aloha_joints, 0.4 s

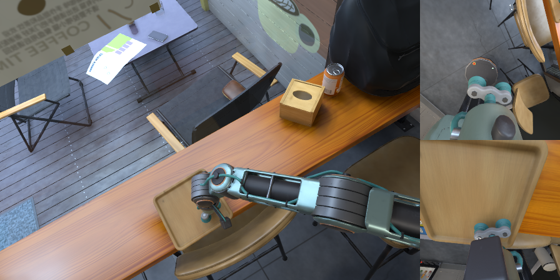R joints 102 0 -13 39 -23 -54 40, 753 -266 28, 11 0 -99, -38 -92 -5, 0. L joints 147 -4 56 94 45 -54 13, 458 -32 271, 0 0 -100, 0 -100 0, 40. Torso joints 751. Camera 504 -22 930, 30 -46 -84, -94 -29 -18
[2.567, -0.070, 0.977, 1.647, 0.787, -0.941, 0.228, 1.00, 1.774, 0.002, -0.228, 0.681, -0.400, -0.943, 0.703, 0.00, 0.751]

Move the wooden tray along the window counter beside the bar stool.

[2.569, -0.068, 0.979, 1.653, 0.787, -0.938, 0.231, 1.00, 1.796, 0.000, -0.233, 0.716, -0.407, -0.913, 0.704, 0.00, 0.751]
